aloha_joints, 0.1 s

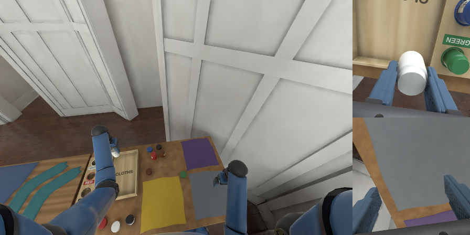R joints 16 -14 128 0 -113 -16, 336 -287 115, 0 0 -100, 0 100 0, 94. L joints 23 26 82 1 -107 -15, 559 410 131, 0 -1 -100, -13 99 -1, 41. Torso joints 725. Base. Camera 132 -3 875, 71 -3 -71, -4 -100 0
[0.399, 0.450, 1.430, 0.014, -1.871, -0.268, 0.44, 0.287, -0.251, 2.231, 0.004, -1.968, -0.286, 1.00, 0.725, 0.000, 0.000, 0.000]

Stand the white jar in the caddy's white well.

[0.489, 0.490, 1.365, 0.010, -1.846, -0.358, 0.38, 0.287, -0.251, 2.230, 0.004, -1.968, -0.286, 1.00, 0.725, 0.000, 0.000, 0.000]
